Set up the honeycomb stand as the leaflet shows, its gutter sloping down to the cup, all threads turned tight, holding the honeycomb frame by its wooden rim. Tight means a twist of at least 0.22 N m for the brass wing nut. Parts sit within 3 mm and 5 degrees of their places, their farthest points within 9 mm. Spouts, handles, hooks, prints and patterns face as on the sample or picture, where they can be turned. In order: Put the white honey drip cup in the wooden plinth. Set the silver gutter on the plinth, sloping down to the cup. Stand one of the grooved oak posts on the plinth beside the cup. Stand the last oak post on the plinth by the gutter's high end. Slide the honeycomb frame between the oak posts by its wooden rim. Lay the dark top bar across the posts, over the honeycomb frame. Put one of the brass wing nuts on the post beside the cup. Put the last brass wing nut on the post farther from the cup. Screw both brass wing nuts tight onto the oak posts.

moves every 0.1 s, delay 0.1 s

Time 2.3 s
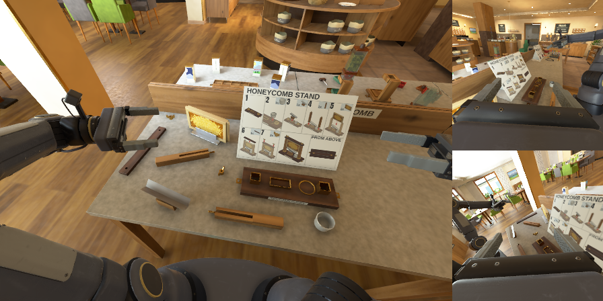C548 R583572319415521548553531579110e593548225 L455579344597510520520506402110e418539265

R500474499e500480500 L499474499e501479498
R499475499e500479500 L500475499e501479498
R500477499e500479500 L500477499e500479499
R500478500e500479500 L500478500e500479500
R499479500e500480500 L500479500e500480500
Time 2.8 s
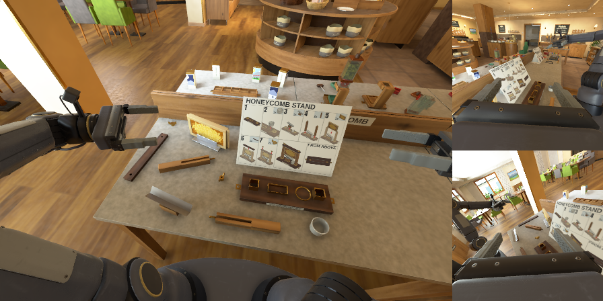C548 R583570319415521548553530579110e592548225 L455578343597510520520506402110e418539264

R499480499e500480500 L500480499e500480501
R500481499e500480500 L499481499e500480500
R500479499e500480500 L500479499e500480500
R500481499e500480500 L500481499e500481501
R500481499e500480500 L500481499e500480501
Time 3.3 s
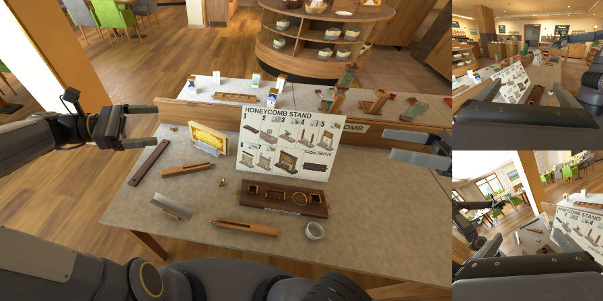C548 R583570320415521548553531579110e592548225 L455578344597510520520505402110e418539264

R499480499e500480500 L499480499e499480500
R499478499e500479500 L499478499e500480500
R500480499e500480500 L499480499e500480500
R500479499e500480500 L500480499e500480500
R500480499e500480500 L500481499e500480501
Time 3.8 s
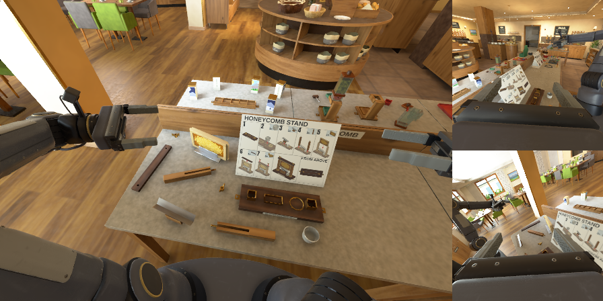C548 R583570320415521548553531579110e592548225 L455578344597510520520505402110e418539264

R500483499e501480500 L500483499e499480502
R499490499e501483500 L500489499e498484503
R499495499 L499495500
hold
hold
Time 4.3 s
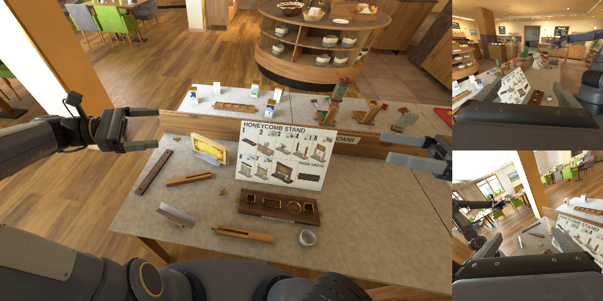C548 R583572319415521548553531579110e593547225 L455580344597510520520506402110e418538265

hold
hold
L503502498500501501468
L509507496
L521516493501503503500
L533525491501505506500
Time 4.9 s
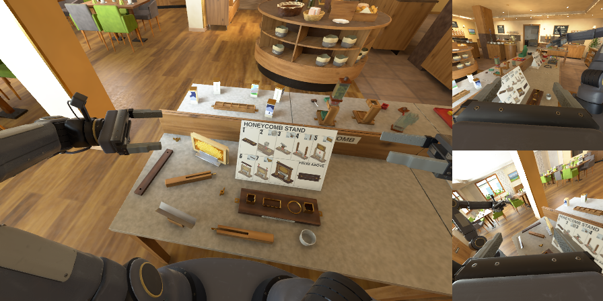C548 R583572319415521548553531579110e593547225 L458582343598511519519506402110e418538265

L542533489500506508500
L546537487500506508500
L546537487501506508500
L546538487501507508500
L547538487501507509500
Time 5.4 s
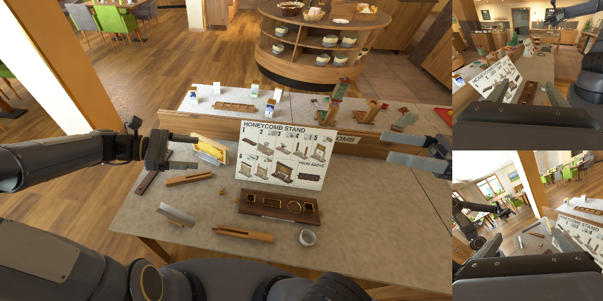C548 R583572319415521548553531579110e592547225 L482601337597525508506509401078e417539270

L546537487501506509500
L546537487501506508500
L547538486501507508500
L546539487501507509500
L546538488501507509500
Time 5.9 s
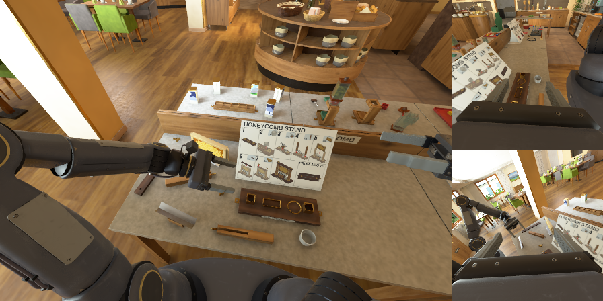C548 R583572319415521548553531579110e592547225 L508623329592540495490511401078e418543287

L546537488500507508500
L546537487500507507500
L545537487500507507500
L546537487500507508500
L547537488501507508500
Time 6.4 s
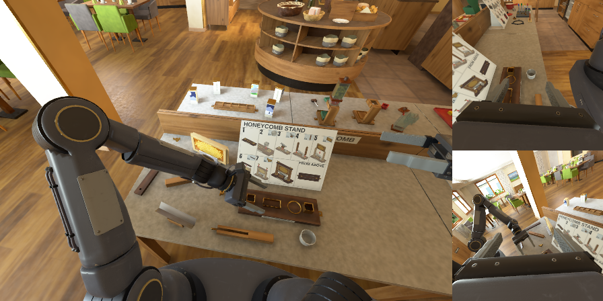C548 R583572319415521548553531579110e592547225 L533644322583552483475508404078e432554312

L547538488501507507500
L546537487500507507500
L544536488500507507500
L545537488501508507500
L544536488501507507500
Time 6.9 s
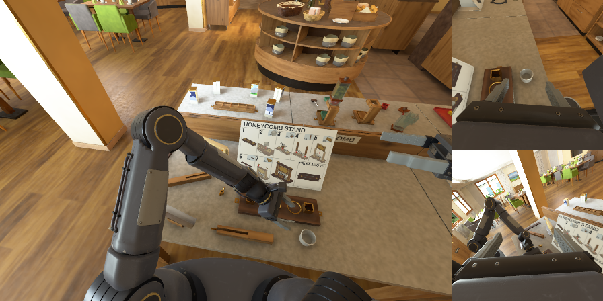C548 R583572319415521548553531579110e592547225 L559665316572564472460504408078e463566324

L541533488500506507500
L534528490500506506500
R498499499 L522517494501504503500
L511508497501501501500
hold
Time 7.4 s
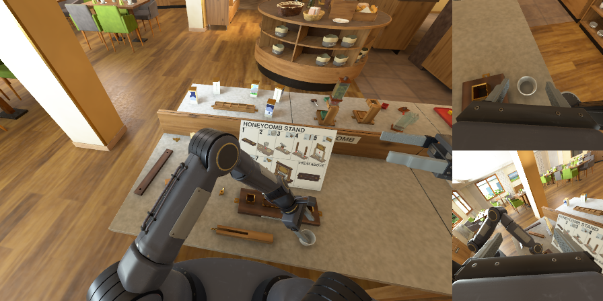C548 R583572319415521548553531579110e592547225 L577679311561571465450500413078e491577319

L500500499500500500500
hold
hold
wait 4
L498498499
hold
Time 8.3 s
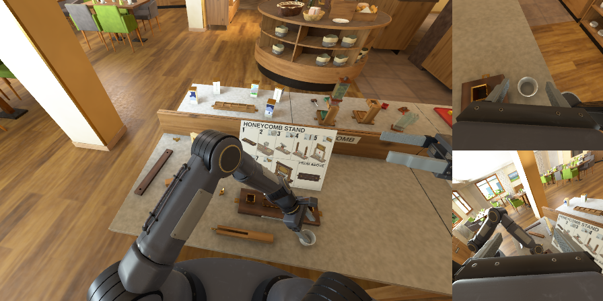C548 R583572319415521548553531579110e592547225 L578680311561571465450500413078e493578319

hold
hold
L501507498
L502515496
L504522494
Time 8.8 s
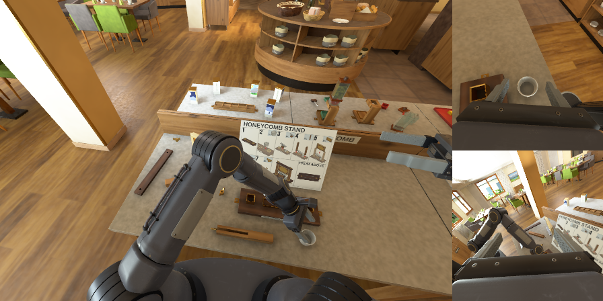C548 R583572319415521548553531579110e592547225 L578682310561571465450500413078e493579319

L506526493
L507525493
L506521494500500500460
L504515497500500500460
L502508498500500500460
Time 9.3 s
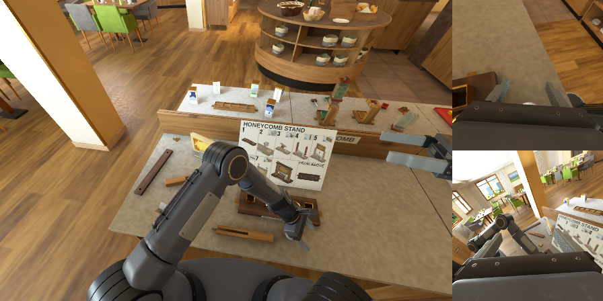C548 R583572319415521548553531579110e592547225 L581695307561571465450500413078e498590321

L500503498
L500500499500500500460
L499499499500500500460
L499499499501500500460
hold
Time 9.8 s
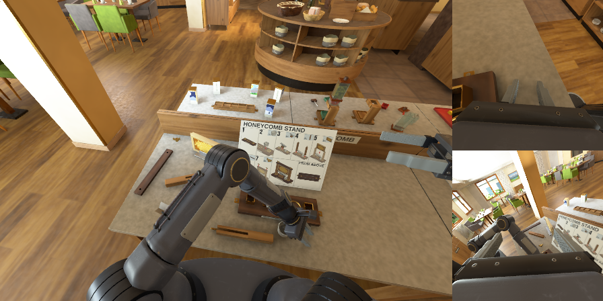C548 R583572319415521548553531579110e592547225 L582696307561571464450500413038e499592321

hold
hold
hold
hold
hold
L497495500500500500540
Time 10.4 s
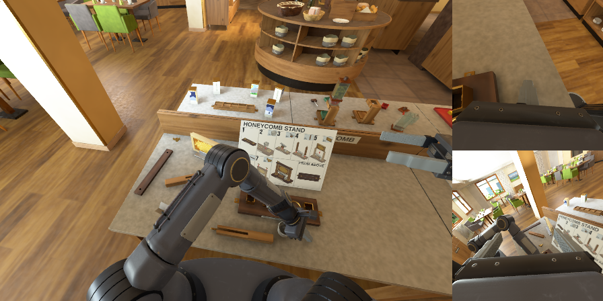C548 R583572319415521548553531579110e592547225 L582696307561571465450500413000e499592321

L495490502500500500540
L491484504500500500540
L486477507500500500540
L477471512500500500540
L470468516500500500540
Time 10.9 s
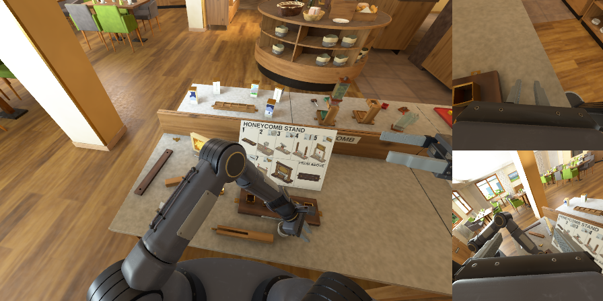C548 R583572319415521548553531579110e592547225 L578690309561571465450500413034e495586321

L468469517500500499530
L470472516
L480483510
L490491504
L496496501
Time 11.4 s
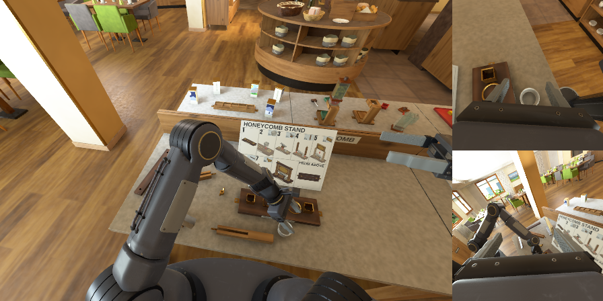C548 R583572319415521548553531579110e592547225 L564675317562571465450501413078e482572322

L498498500
hold
hold
hold
L497502500500504500500
L494505501500509500500
